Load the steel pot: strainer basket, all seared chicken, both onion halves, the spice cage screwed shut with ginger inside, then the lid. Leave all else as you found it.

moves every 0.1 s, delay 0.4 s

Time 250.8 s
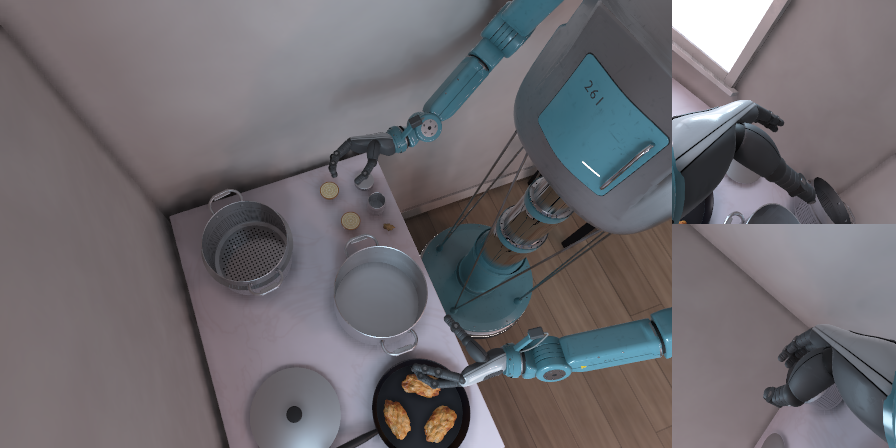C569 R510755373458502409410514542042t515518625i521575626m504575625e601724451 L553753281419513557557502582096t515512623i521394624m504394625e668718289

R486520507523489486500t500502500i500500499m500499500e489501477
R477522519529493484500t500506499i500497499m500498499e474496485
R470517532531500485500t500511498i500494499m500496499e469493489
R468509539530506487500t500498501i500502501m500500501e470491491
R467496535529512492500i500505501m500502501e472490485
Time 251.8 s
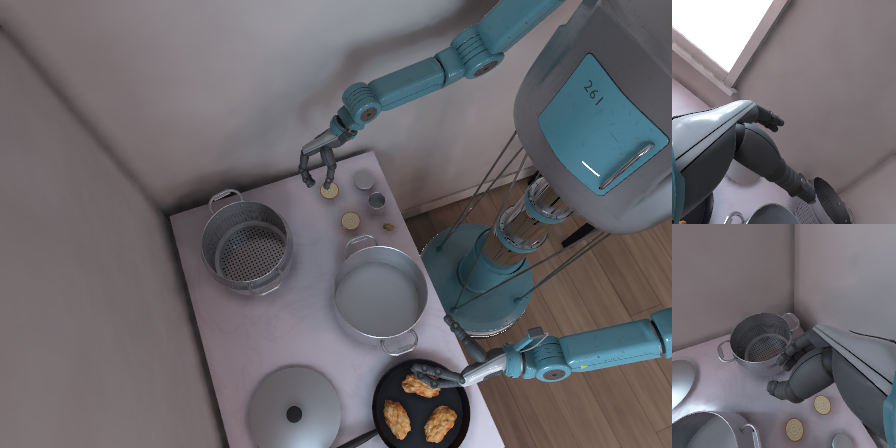C569 R492769379501578437412530536030t515525624i521569625m504570625e581721434 L553753281419513557557502582096t515512623i521394624m504394625e668718289

R481462507515519508500e478481482
R486470505511515507500e480482486
R491482504507509504500e486487493
R496493502
hold
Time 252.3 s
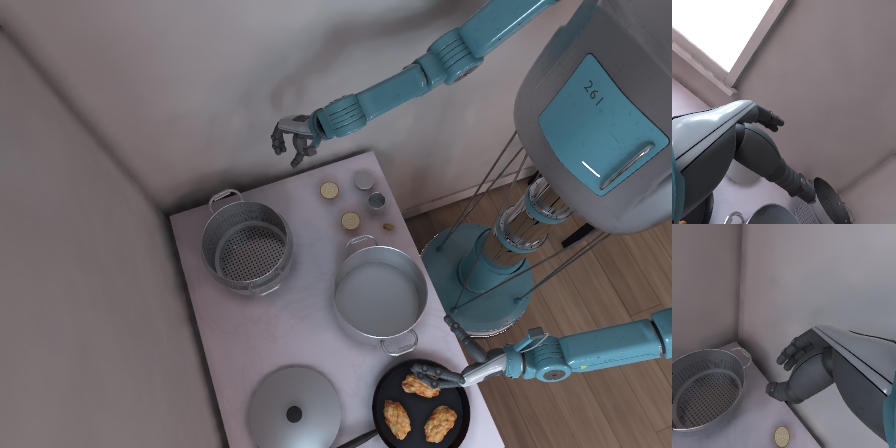C569 R475750386474594476433500574032t515523625i521570625m504571625e566713423 L553753281419513557557502582096t515512623i521394624m504394625e668718289

R500501500500500500500
hold
hold
B502500499
B510501496
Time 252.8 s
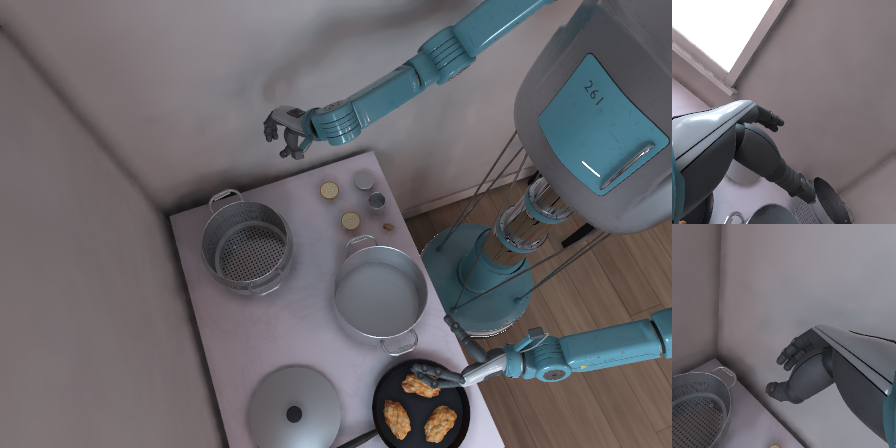C569 R472744388467593487442490581032t515523625i521570625m504571625e560707419 L553753281419513557558502582096t515512623i521394624m504394625e668718289

B523502490
B537503483
B548503478
B555503475
B559504474
